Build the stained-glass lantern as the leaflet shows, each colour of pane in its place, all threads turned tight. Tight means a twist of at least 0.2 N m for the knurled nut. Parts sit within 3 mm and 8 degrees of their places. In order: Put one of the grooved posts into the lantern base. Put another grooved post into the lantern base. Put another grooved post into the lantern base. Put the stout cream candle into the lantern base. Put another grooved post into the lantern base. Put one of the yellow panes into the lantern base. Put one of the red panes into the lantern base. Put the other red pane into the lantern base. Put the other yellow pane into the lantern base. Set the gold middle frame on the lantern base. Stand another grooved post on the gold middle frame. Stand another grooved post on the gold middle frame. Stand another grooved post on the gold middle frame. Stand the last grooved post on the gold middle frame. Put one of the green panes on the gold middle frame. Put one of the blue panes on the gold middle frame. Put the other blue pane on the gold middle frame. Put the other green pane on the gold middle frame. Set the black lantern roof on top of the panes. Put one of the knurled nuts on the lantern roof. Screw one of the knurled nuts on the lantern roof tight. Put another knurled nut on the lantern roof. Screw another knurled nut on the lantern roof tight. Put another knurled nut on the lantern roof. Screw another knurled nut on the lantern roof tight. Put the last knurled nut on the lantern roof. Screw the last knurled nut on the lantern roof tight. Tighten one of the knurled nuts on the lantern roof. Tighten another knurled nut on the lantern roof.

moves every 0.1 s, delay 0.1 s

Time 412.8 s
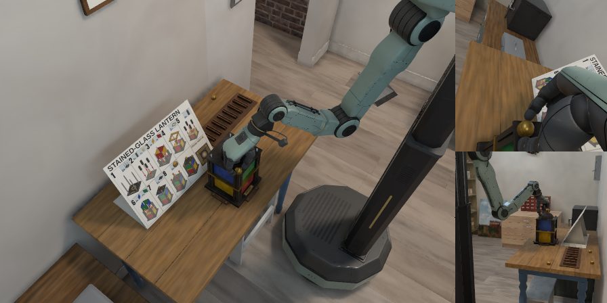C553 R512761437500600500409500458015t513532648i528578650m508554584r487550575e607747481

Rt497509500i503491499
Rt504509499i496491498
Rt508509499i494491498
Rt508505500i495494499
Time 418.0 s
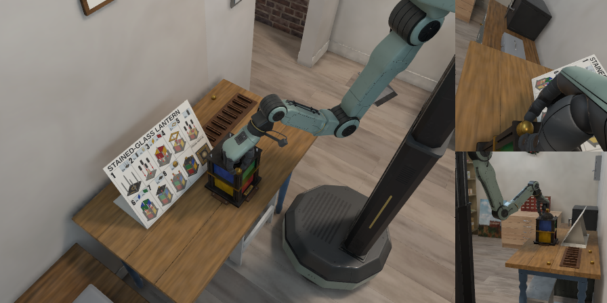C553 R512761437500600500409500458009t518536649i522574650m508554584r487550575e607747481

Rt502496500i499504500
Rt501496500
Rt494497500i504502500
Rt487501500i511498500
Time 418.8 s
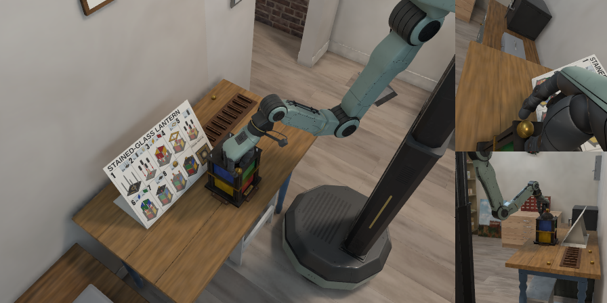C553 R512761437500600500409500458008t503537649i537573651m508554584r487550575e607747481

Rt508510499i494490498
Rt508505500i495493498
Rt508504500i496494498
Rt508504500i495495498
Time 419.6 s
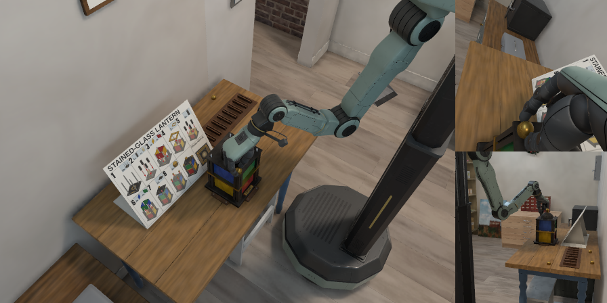C553 R512761437500600500409500458004t509539648i531571651m508554584r487550575e607747481

Rt511507498i494492497
Rt509509498
Rt504500500i498500500
Rt502497500i499503500
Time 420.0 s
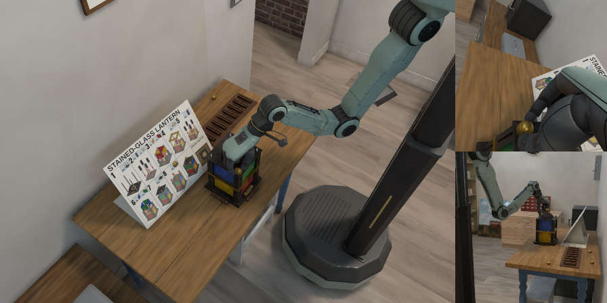C553 R512762437500600500409500458009t519536649i521574650m508554584r487550575e607747481

Rt502496500i499504500
Rt498497500i502503500
Rt490500500i509500500
Rt484505500i515495500
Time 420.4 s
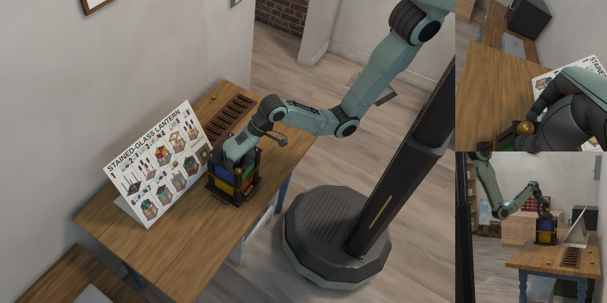C553 R512761437500600500409500458015t521532649i521578651m508554584r487550575e607747481

Rt484508500i514492500
Rt492509499i508492499
Rt500509499i500492499
Rt506509499i495491498
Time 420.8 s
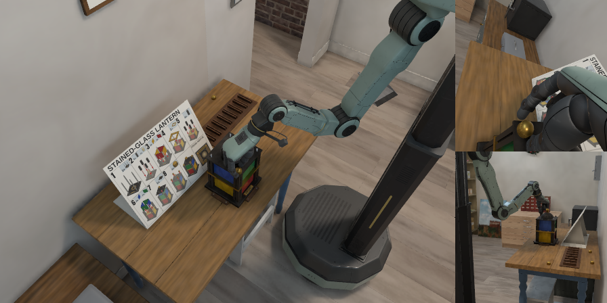C553 R512761437500600500409500458004t503539649i538571650m508554584r487550575e607747481

Rt507508499i494491498
Rt508504500i496494498
Ri496494498
Rt510503499i495495497
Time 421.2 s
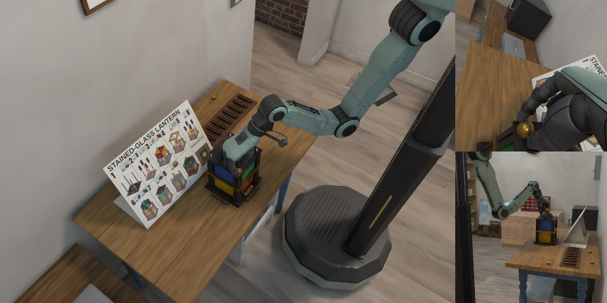C553 R512761437500600500409500458000t505543648i535568651m508554584r487550575e607747481

Rt511503499i494495498
Rt512504498i493495497
Rt512505498i492494497
Rt511507498i493493497
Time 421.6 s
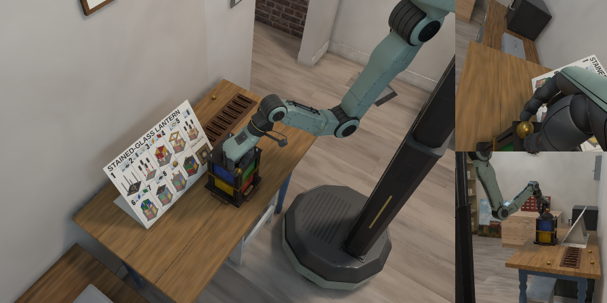C553 R512761437500600500409500458006t511538648i530572651m508554584r487550575e607747481

Rt510508498i495492498
hold
Rt504498500i499501500
Rt502495500i500504500
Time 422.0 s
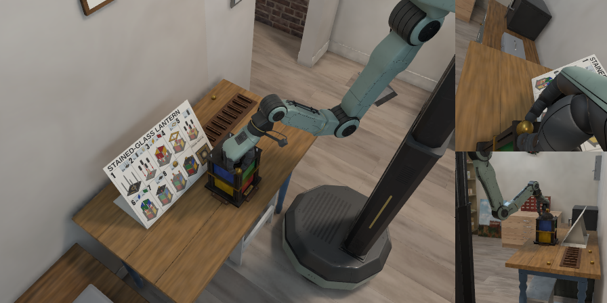C553 R512762437500600500409500458009t520536649i521575651m508554584r487550575e607747481

Rt499496499
Rt493498499i506502499
Rt486503500i513497500
Rt483507500i515493500
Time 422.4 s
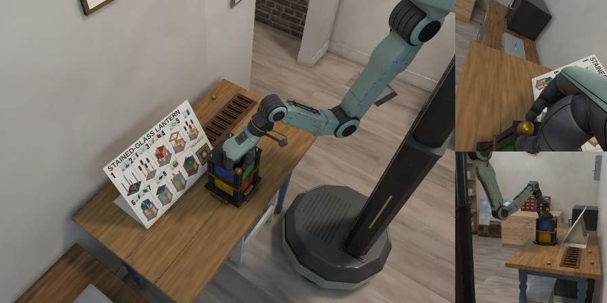C553 R512761437500600500409500458015t519532648i523578651m508554584r487550575e607747481

Rt488509500i511492500
Rt497509500i503492499
Rt505509500i497491498
Rt508509499i494491497
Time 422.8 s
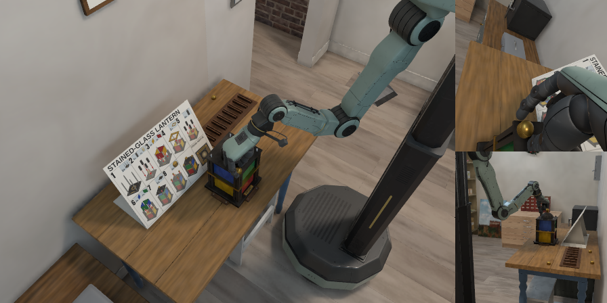C553 R512761437500600500409500458002t503540648i538570650m508554584r487550575e607747481

Rt508505500i495494499
hold
Rt508504499i495495498
Rt510504499i494495497
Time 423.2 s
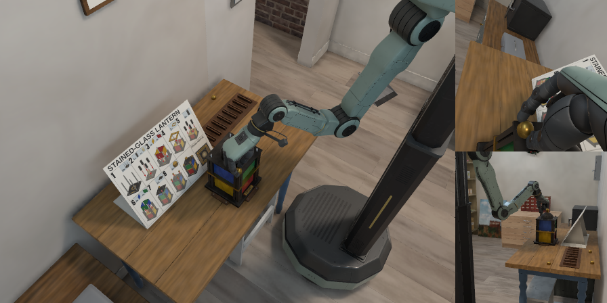C553 R512761437500600500409500458000t506542649i535568651m508554584r487550575e607747481

Rt511504498i493495497
Rt512505498i493494497
Rt511506497i493493497
Rt510508497i494492497
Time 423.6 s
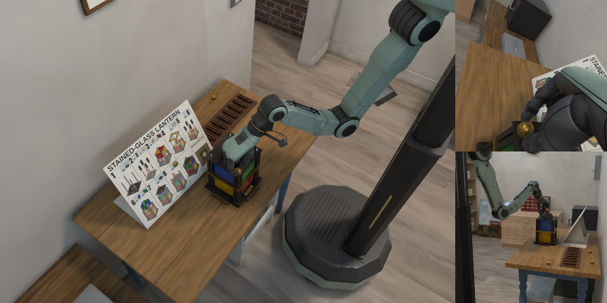C553 R512762437500600500409500458007t512537649i528573651m508554584r487550575e607747481

Rt509509498
Rt504500500i498501500
Rt502497500i499504500
Rt501496500i499504500
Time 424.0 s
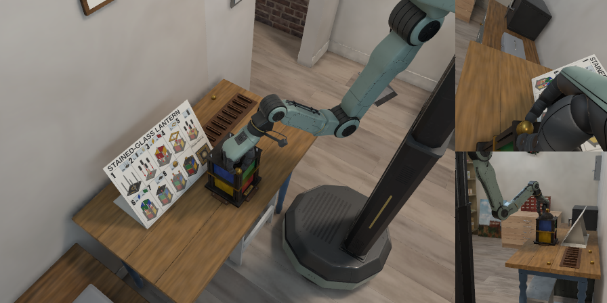C553 R512762437500600500409500458010t520535649i521575651m508554584r487550575e607747481

R500500500t496497500i503502500
Rt489501500i511499500
Rt484506500i516495500
Rt485509500i514492500
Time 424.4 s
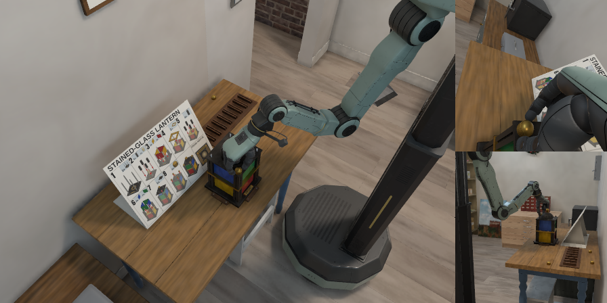C553 R512762437500600500409500458015t516532649i525578651m508554584r487550575e607747481

Rt493509499i506492499
Rt502509499i499491498
Rt507509499i494491498
Rt508505500
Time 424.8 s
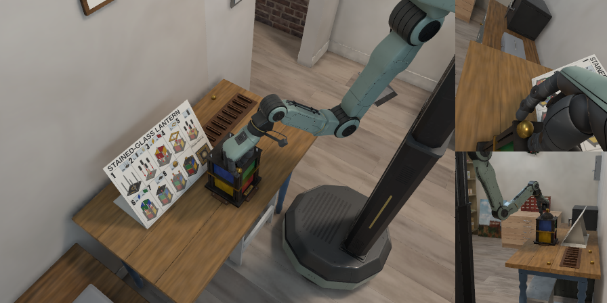C553 R512762437500600500409500458000t504542648i538568650m508554584r487550575e607747481

Rt508504500
Rt508504500i495494498
Rt509504499i494495497
Rt510504499i493495497
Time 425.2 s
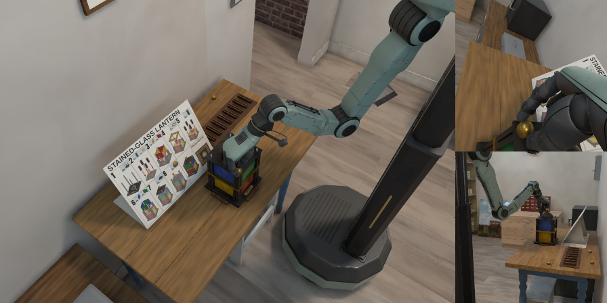C553 R512761437500600500409500458000t506542648i535569651m508554584r487550575e607747481

Rt512504498i493495497
Rt512505498i493494497
Rt511507498i494492498
Rt509508498
